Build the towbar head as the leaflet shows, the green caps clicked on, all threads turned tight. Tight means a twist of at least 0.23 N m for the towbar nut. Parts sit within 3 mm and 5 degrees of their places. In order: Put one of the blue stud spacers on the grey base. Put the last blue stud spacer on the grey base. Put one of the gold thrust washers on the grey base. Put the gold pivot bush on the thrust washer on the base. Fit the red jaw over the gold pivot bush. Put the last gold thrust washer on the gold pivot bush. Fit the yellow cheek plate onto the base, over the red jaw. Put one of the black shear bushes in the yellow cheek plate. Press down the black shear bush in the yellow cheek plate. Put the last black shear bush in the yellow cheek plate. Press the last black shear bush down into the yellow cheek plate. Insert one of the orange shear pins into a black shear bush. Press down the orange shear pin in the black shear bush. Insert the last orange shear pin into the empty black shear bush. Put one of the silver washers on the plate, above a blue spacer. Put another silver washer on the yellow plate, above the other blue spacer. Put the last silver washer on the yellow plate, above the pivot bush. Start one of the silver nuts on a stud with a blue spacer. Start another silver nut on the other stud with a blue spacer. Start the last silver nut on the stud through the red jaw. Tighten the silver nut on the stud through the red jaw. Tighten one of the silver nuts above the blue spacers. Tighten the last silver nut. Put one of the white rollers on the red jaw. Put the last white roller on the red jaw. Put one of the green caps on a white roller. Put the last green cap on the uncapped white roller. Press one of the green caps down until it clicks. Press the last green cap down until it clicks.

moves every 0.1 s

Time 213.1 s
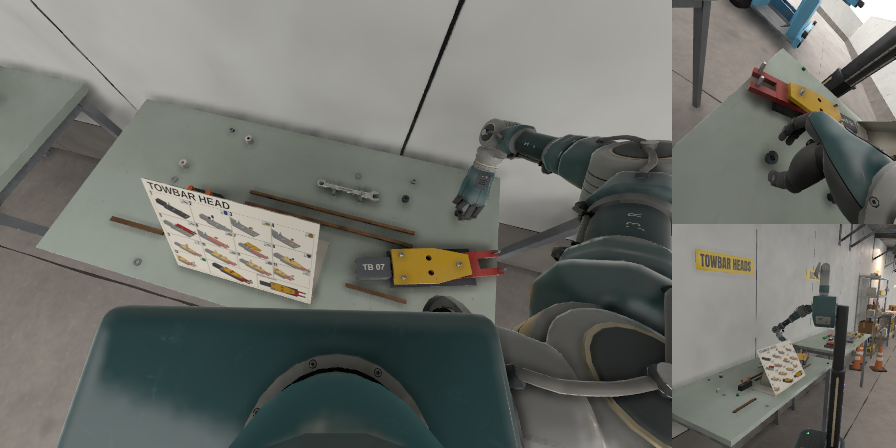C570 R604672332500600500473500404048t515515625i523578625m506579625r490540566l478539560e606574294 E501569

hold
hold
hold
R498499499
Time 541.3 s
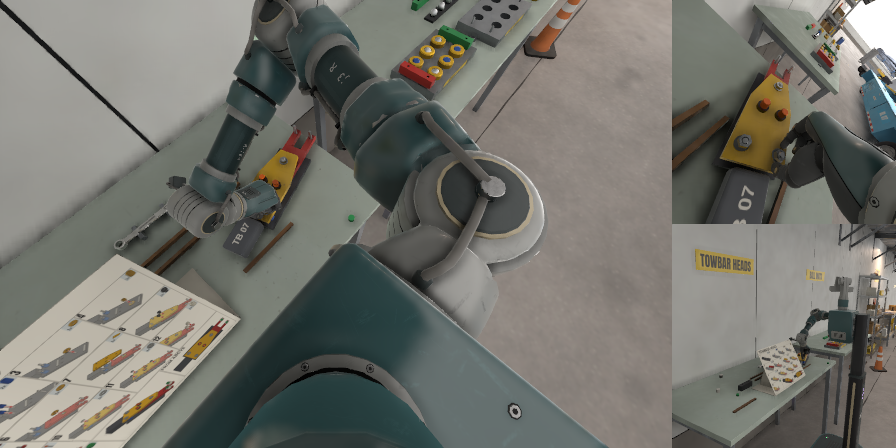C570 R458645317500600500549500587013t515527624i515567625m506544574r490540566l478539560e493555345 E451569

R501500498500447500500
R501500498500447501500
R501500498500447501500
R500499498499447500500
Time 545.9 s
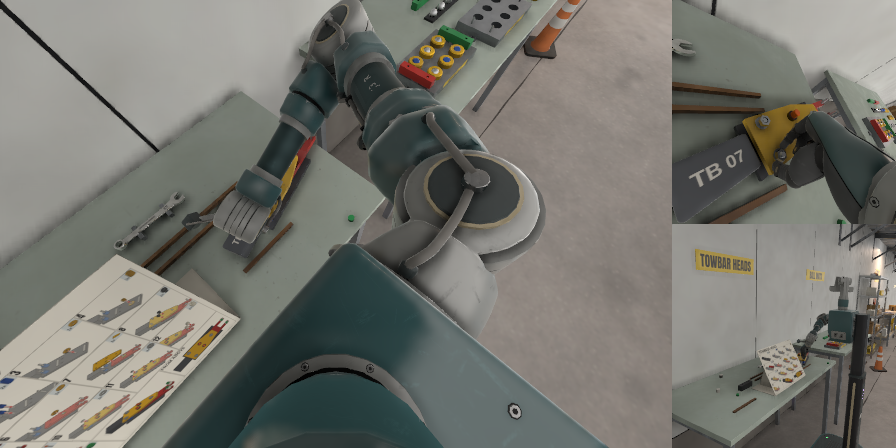C570 R458645316500600500482500598011t515528624i515566625m507544572r490540564l479539558e510567350 E451569

R501499499500491500500m500500502r500500502l500500502
R500500499500495500500
R500500499m499500502
hold
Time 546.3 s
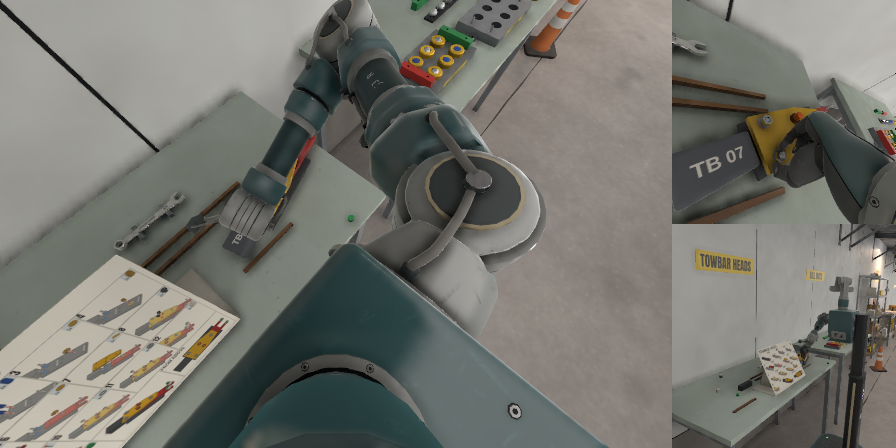C570 R458645317500600500475500597013t514527624i515567626m506544574r490540565l478539559e512566351 E451569

hold
hold
Rr500500501
hold
R501500499
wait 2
R500499498
Rt501503500i500497500
Rt500506500i500494500
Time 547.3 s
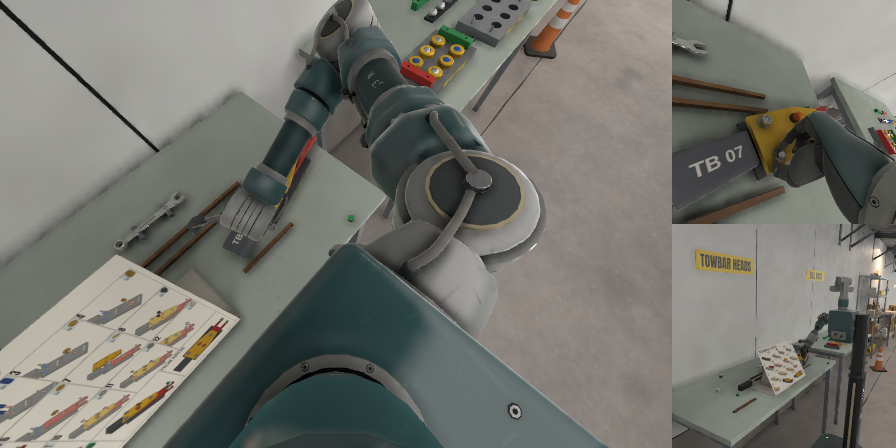C570 R458645317500600500475500597011t515529624i515565626m506544574r490540566l479539559e512566351 E451569

R501500499
Rt500505500i500494500
Rt500505500i500499500
Rt501503499i501495499
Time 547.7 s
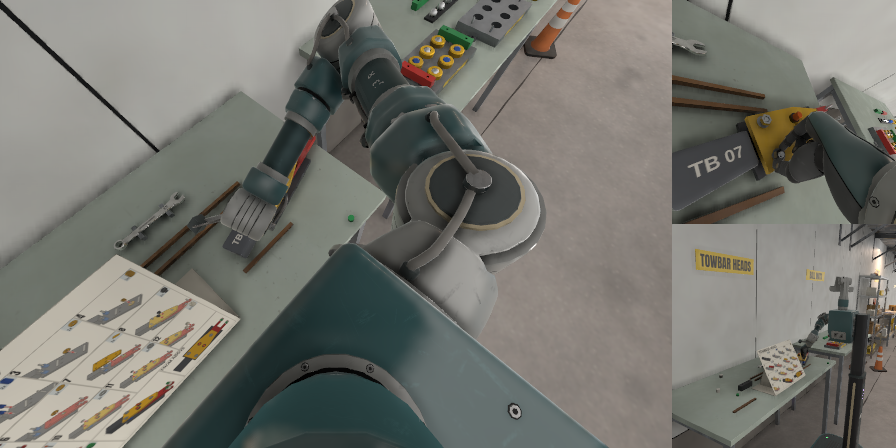C570 R458645317500600500475500597005t515533625i515562626m506544574r490540566l479539559e512566351 E451569

R501500499500503500500t501509497i502489496m500500498r500501498l500500499
R500500499500519500500t501514495i503482494m500500497r500500497l501500497
R500500498500536500500t501516494i503481493e474505492
R499500498500544499500t502517494m500500497r500500497l501501497e463493490
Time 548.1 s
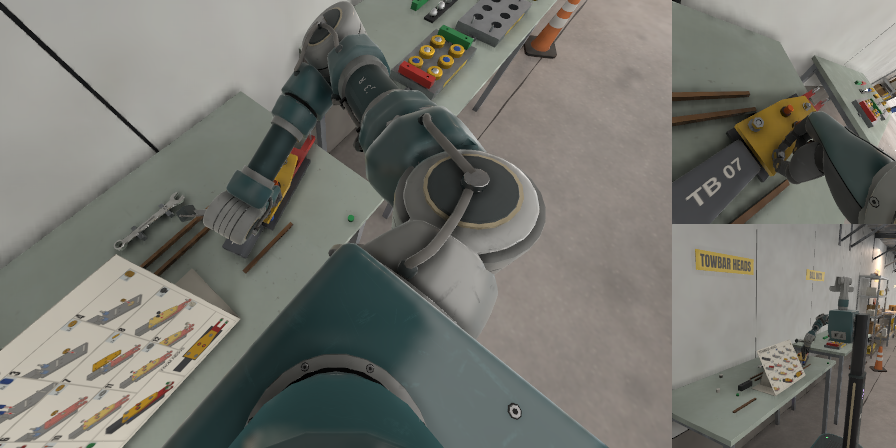C570 R458645317500600500510500600003t514534624i516560626m506544572r490540563l479539557e507568349 E451569

R499500498500546499500m500500497r500500497l501501497e463483490
R500499498501546500500m500500497r500500497e472484492
R500499498501546500500m500500497r500500497l500500498e480489493
R500499499500545500500e487491495
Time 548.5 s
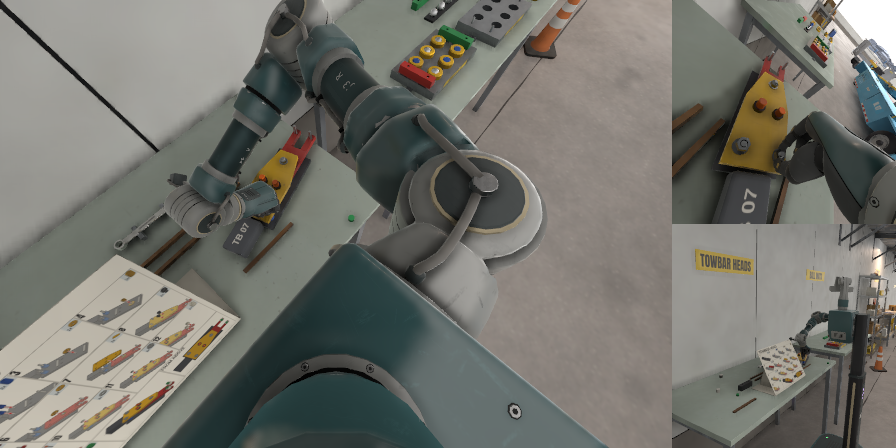C570 R458645317500600500569500572003t514534624i516560626m506544568r491540560l479540554e495562346 E451569

R500499499500542500500m500500497r500501497l500500498e494494498
R500499499500527500500
R500499498500511500500m500500497l500501498
Rm500500497r499501499
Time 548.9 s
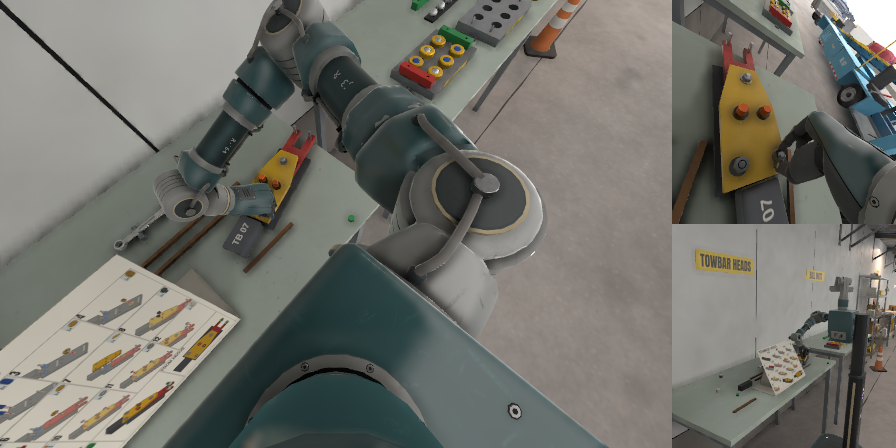C570 R458645317500600500589500546003t514534624i516560625m506545565r491541557l479540552e494561345 E451569

hold
R500499499500500500500
Rm500501499r500501499l500501500
hold
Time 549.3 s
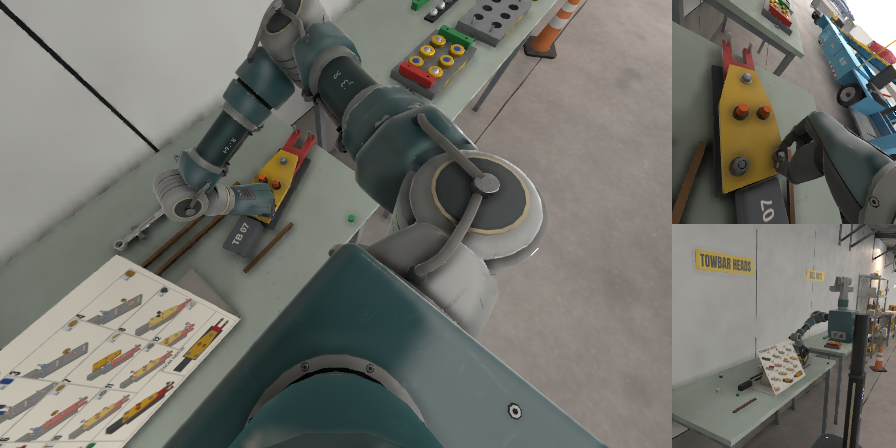C570 R458645317500600500589500545003t514534624i516560625m506545563r490542557l478541551e494561345 E451569

R500500498t504521492i504478491r500501499
R500501498t506535483i507466482m500499501r500501500
R500501499t508543474i509457472
Rt508543474i507457471
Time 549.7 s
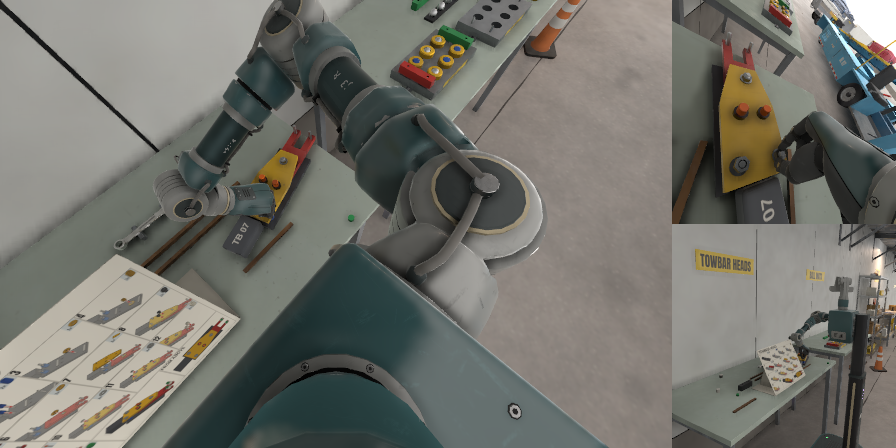C570 R458645317500600500589500546002t514535624i516560625m506544564r490543556l478542551e494561345 E451569

R501501499500502500500i509457472m500500499
R501501498500513500500m500501499
R501501499500525500500
R501501499500531500500
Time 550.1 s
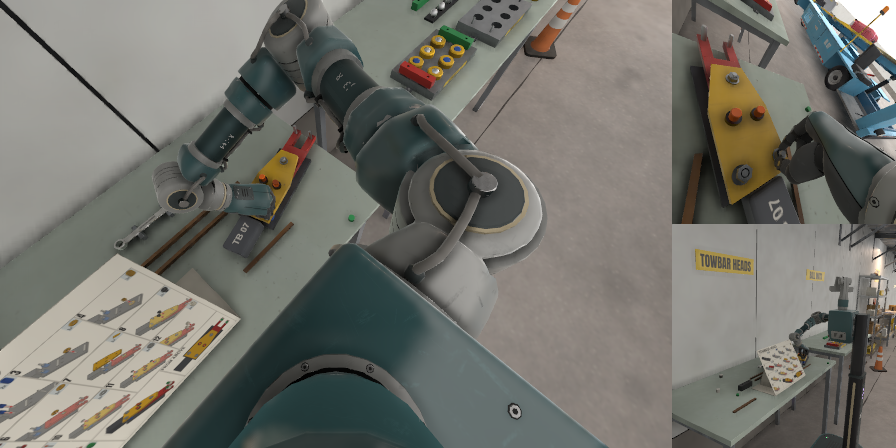C570 R458645317500600500597500524002t514536623i516561625m506545563r490543556l478542551e495562346 E451569

R502501499500532500500
R502501499500533500500
R502501499500533500500
R502501498500532500500
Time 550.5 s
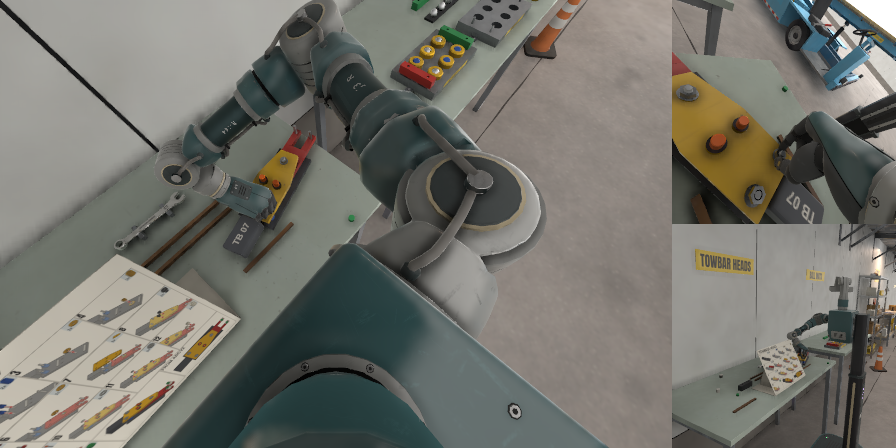C570 R458645317500600500597500477002t514536623i516561625m506545563r490543556l478542551e500565347 E451569

R502501498500532500500
R502501498500533500500
R502502498500533500500e520501506
R502502498500533500500
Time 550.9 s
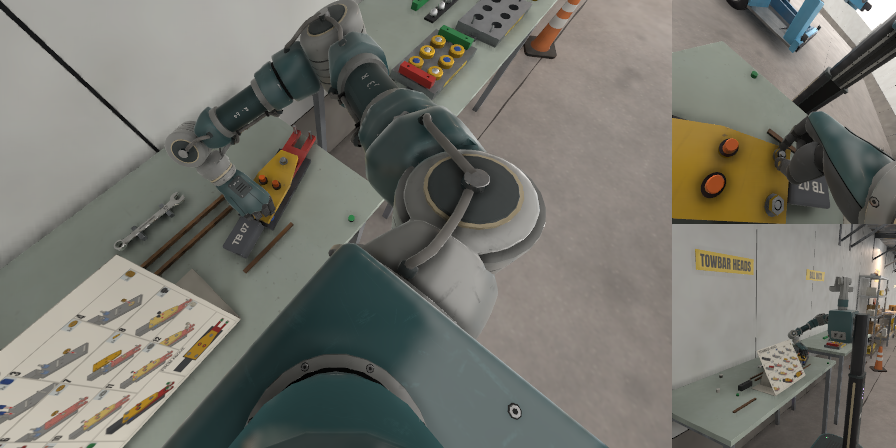C570 R458645317500600500577500436002t513536623i516560625m506545563r490543556l478542551e507567349 E451569

R502502498500532500500t511542475r500501499
R501502498500532500500
R501502497500532500500
R501502497501532500500
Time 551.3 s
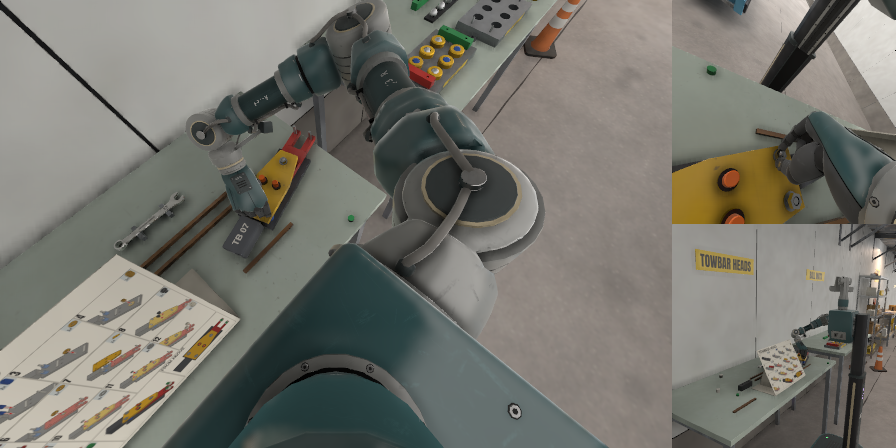C570 R458645317501600500540499408002t512536623i516560625m506545563r490544556l478542551e517567351 E451569

R501502497501530501500
R501502497500520501500t514542474
R500502498500509501500
hold
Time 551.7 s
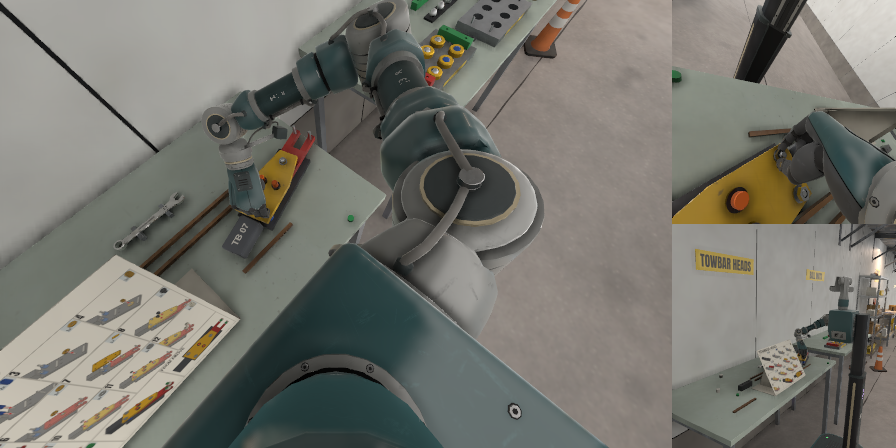C570 R458645317500600499518499402001t510536623i517560625m506545563r490544556l478542551e524568352 E451569

hold
Rt514534483i506466482
R500502498t505512496i501488496
Rt500499500i500501500
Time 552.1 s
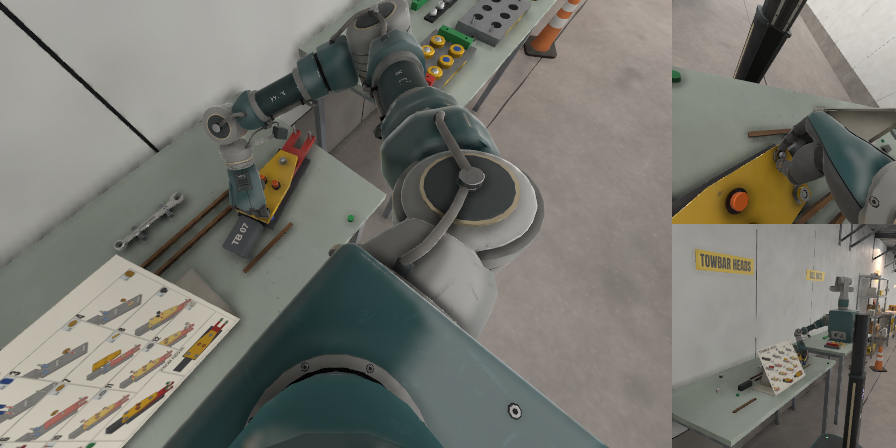C570 R458645317500600499518499402003t509534623i517559625m506545563r490544556l478542551e524568352 E451569

Ri500502500
Rt501500500i500503500
Rt501499499i500503500
Rt501494500i499506501m500499502r500499501l500499501
Rt504489500i499511500m500499505r500500503l500498504
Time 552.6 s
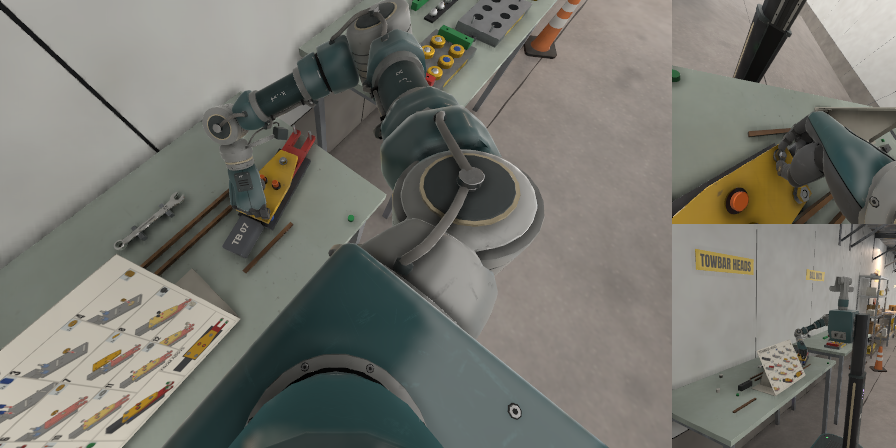C570 R458645317500600500517500402007t509531623i517562625m506545563r490543556l478542551e524568352 E451569

Rt505491501i498513501m500500506r500499504l500499503
Rt504496501i498513500m500500506r500496505l501499505
Rt503499501i498509500m500500506r500498506l501499504
Rt502501500i499501500m500499505r500499506l501499505
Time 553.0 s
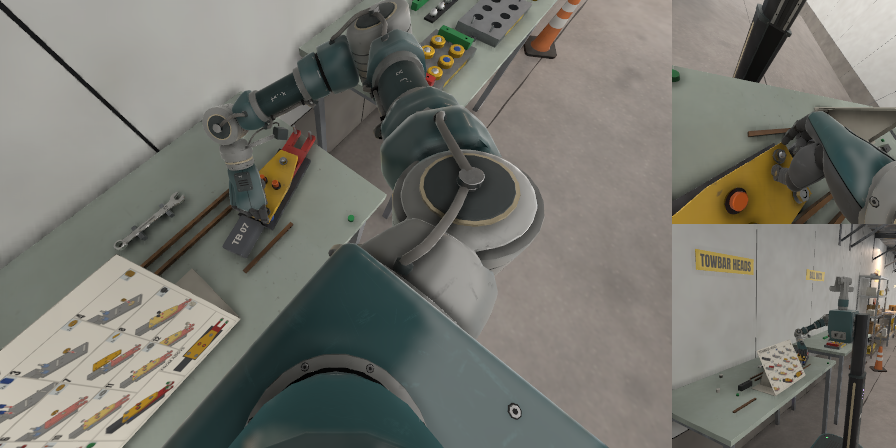C570 R458645317500600500517500401021t513524624i515576625m506544571r490540562l479539557e524568353 E451569

Rt503513497i502485498m500499502r500500503l500500502
Rt504529491i504469492m500500498r500500498l500501498
Rt506541481i507458482m500500497l501500497
Rt504533485i505471486m500500497l501500497
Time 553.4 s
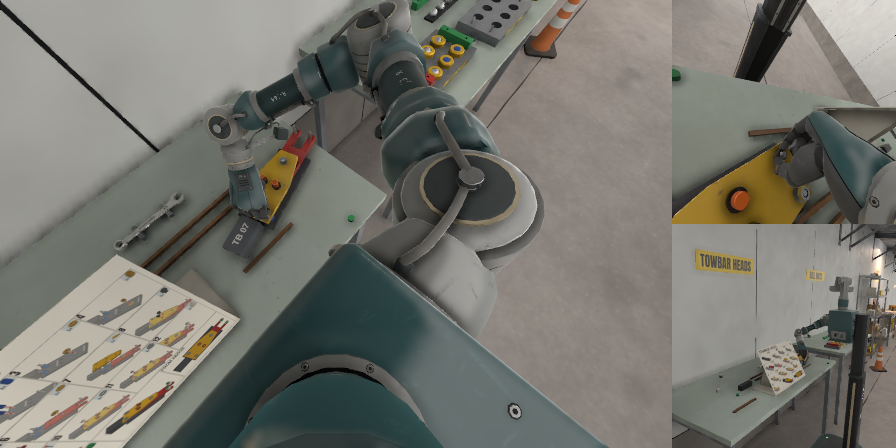C570 R458646317500600500517500401003t516534622i516561623m506544571r490540563l479540557e525568352 E451569

Rt503526489i504478491m500500497r500500497l501501498
Rt497515495i503485495m500500497l500500498
R499498498t494506498i500493498m500500497r500500497l500500498
R498490497500497500500t494498501i497503501m500500497r500500497l500500498
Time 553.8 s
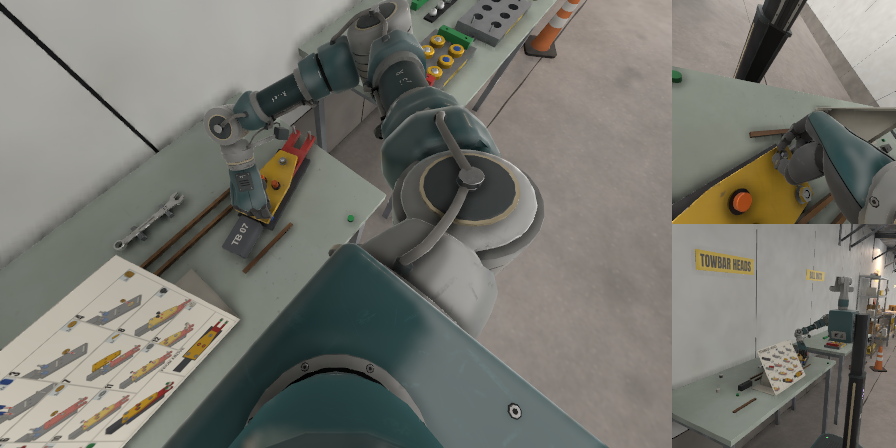C570 R459646317500600500517500401000t519538622i518559623m506544567r491540560l479540554e524568352 E451569

R497481497500494500500t495490502i497510502m500500497l500501498
R496476497501490500500m500501498r499501499
R499481497501486500500t500491502i499505502m500500507r499500507l500499505
R500494497500485500500t501493501i500502501m500500510
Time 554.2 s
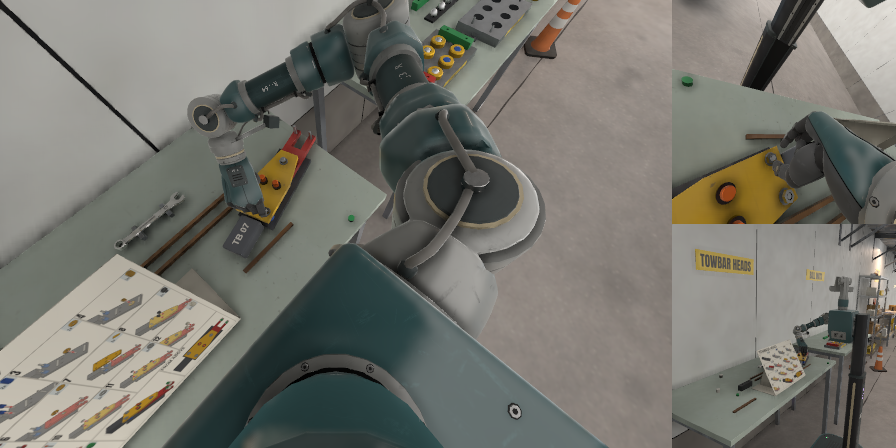C570 R458638317500600500530500405012t514529624i515568625m506544566r490540559l479540554e522564353 E451569

R500506498500487500500i500501500m500498505
R500508498500492500500m500500502r500500502l501499502
Rt500499500m500500501r500500501l500500502
Rr500500501
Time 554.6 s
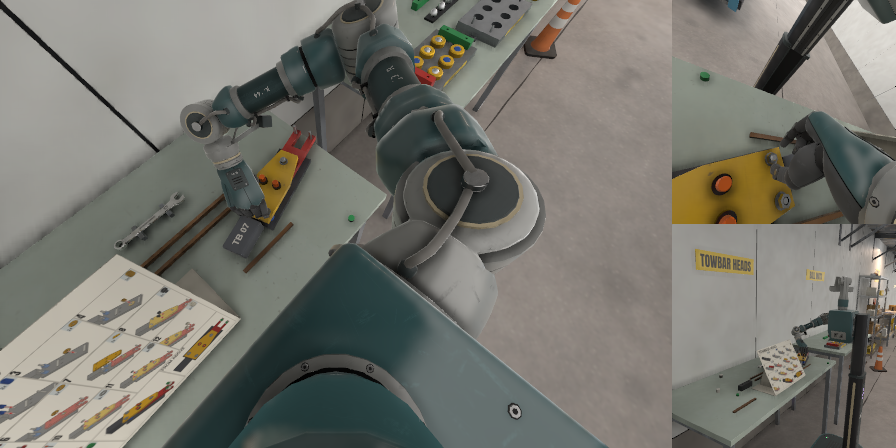C570 R458640316500600500542500409017t515524624i516569625m506543573r490540565l479539559e519565352 E451569

hold
R500500499
hold
Rl501500500
hold
R500500498t500503500i500498500
R500503499t500505499i500496499
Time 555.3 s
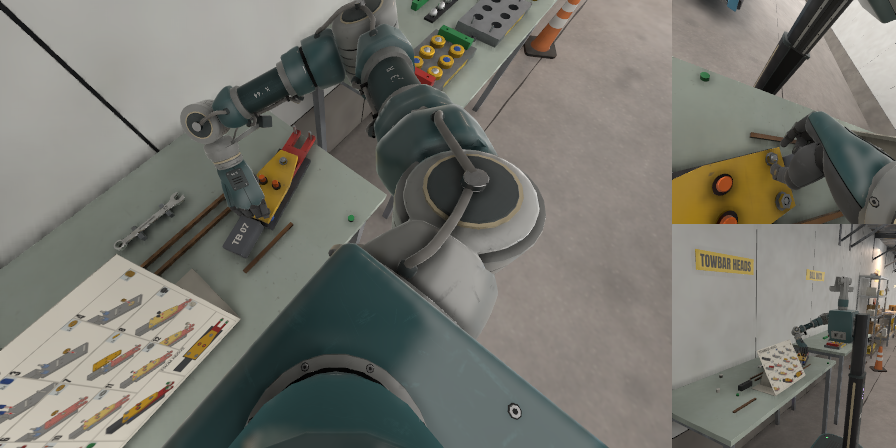C570 R458640316500600500542500409016t515525624i516569625m506543574r490540566l479539560e519565352 E451569

R500506499t501516496i501485496m500500498r500500498l500500498
R500508500t500501500i500499500m500500501r501500500l500499500
R500508500t501510498i501491498m500500499r500500499l500500499
R500508500t499492502i499507502m500501502r500500501l500500501
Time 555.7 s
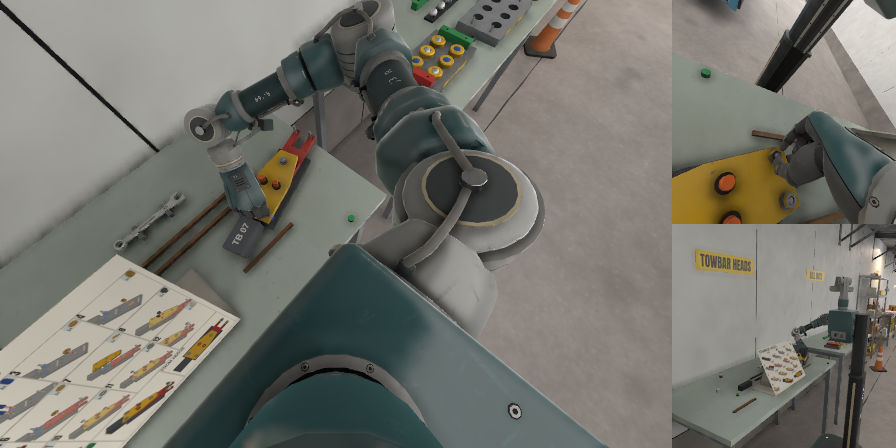C570 R458643317500600500542500409005t515533623i516562624m506543574r490540565l479539559e518567352 E451569

R499508500500497500500
R499505499500479500500
R500501499500459500500e465498493
R499499498500448500500
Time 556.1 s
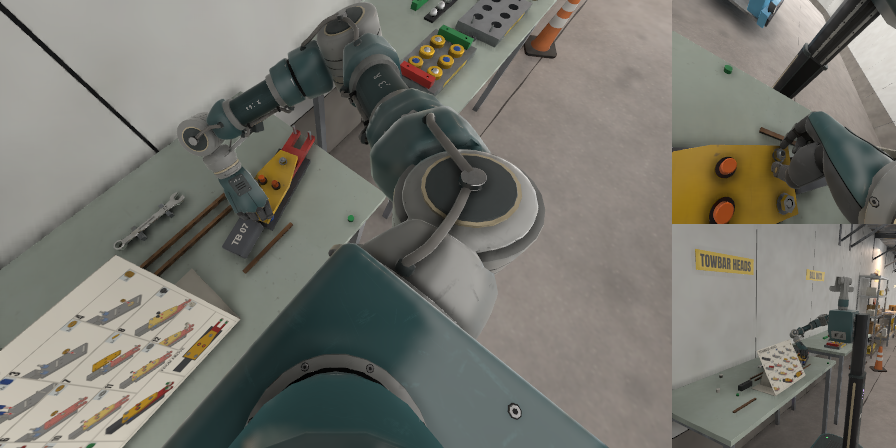C570 R458645317500600500566500425013t515527624i515566625m507544575r490540566l478539560e511568350 E451569

R499499498500446500500
R500499498500447500500
R500499499500451500500
R500499499500468499500
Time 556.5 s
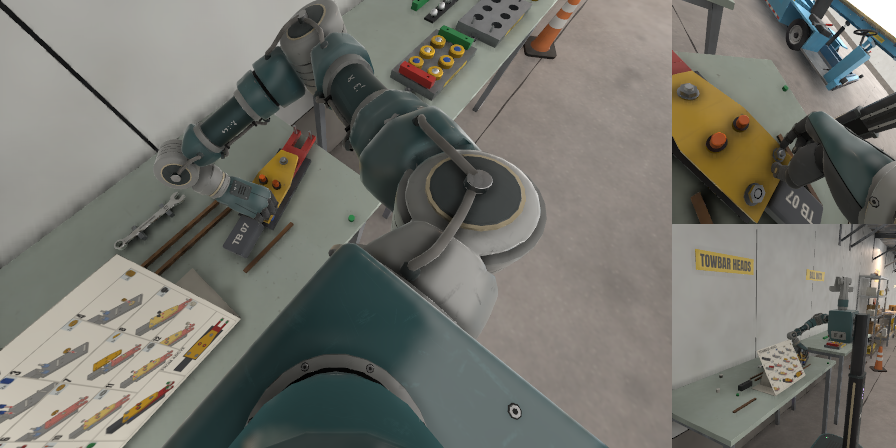C570 R458645317499600500600501491013t515527624i515567625m507544575r490540566l478539560e499565347 E451569

R500499498500487499500
hold
hold
Rt500503500i500498500
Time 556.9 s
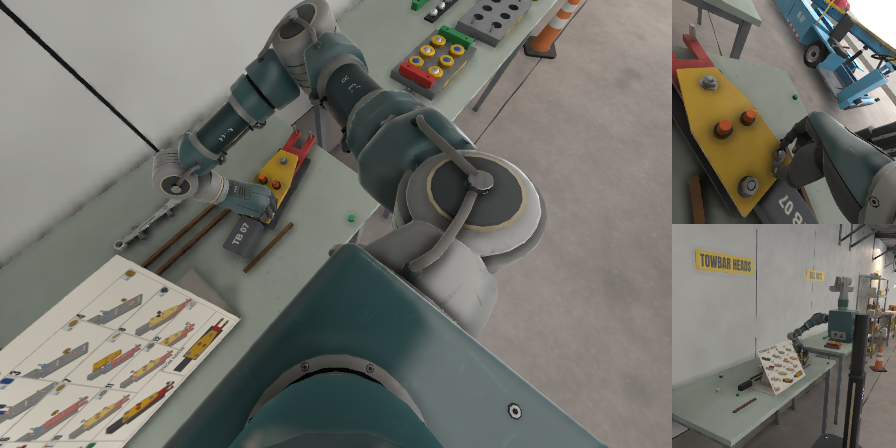C570 R458645317500600500600500503013t515527624i515567625m507544575r490540566l478539560e497565346 E451569

Rt500505500i500496500
Rt500505500
Rt500504500i500496500
Rt500504500i500501500
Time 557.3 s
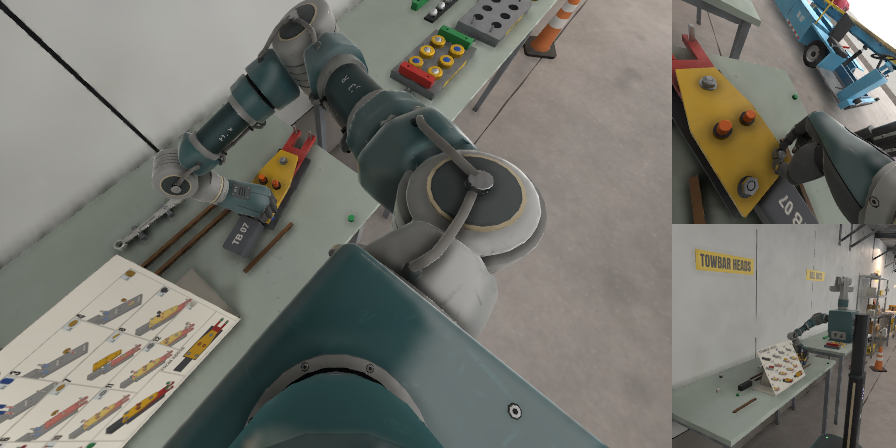C570 R458645317500600500600500503006t515532624i515564625m507544575r490540566l478539560e497565346 E451569

Rt500504500
Rt500504500
Rt500500499i500499500
Rt501506498i501493498m500499498r500500499l501500499
Rt501512496i502486496m500500497r500500497l501500497
Rt501516495i502483495
